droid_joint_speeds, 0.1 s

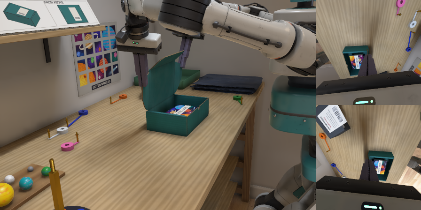R joints 104 47 -88 93 -73 83 -34, 518 -172 993, 13 30 -94, -98 16 -9, 2. L joints 115 42 -104 90 -64 75 -39, 526 153 993, 12 -31 -94, 99 12 9, 2. Torso joints 294. Base. Camera 65 983 1216, 42 -85 -31, -90 -43 -4

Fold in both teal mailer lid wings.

[0.10, 0.20, -0.12, 0.61, -0.28, -0.27, 1.51, 1.00, 0.25, 0.17, -0.24, 0.66, -0.30, -0.40, 1.51, 1.00, 0.022, 0.000, 0.000, 0.00]
